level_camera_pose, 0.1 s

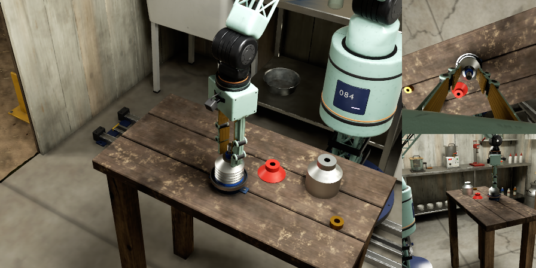R 78 997 1123, 0 100 0, -51 0 86, 54. Camera 1124, 0 64 77, 100 0 0
R520749531500600500449500586054

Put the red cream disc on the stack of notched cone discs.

R520748531500600500449500586060
